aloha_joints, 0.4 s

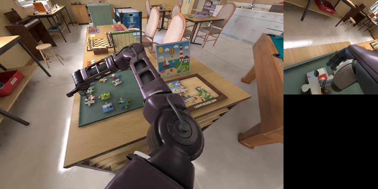R joints 100 48 -117 94 59 -51 70, 593 -229 63, 0 0 -100, 99 -14 0, 32, tips 12 17 105, 19 61 105, 5 62 106, -8 34 55, -18 33 50. Torso joints 590. Base. Head -60 48. Camera 91 -71 510, 33 -58 -74, -87 -50 0
[1.747, 0.838, -2.047, 1.636, 1.022, -0.889, 1.228, 0.39, 0.012, 0.017, 0.105, 0.019, 0.061, 0.105, 0.005, 0.062, 0.106, -0.008, 0.034, 0.055, -0.018, 0.033, 0.050, 0.590, 0.000, 0.000, 0.000, -1.047, 0.836]

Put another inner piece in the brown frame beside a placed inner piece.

[1.712, 0.860, -2.052, 1.645, 0.976, -0.866, 1.249, 0.24, 0.012, 0.024, 0.105, 0.020, 0.056, 0.105, 0.005, 0.056, 0.106, -0.008, 0.034, 0.055, -0.018, 0.033, 0.050, 0.590, 0.000, 0.000, 0.000, -1.047, 0.836]
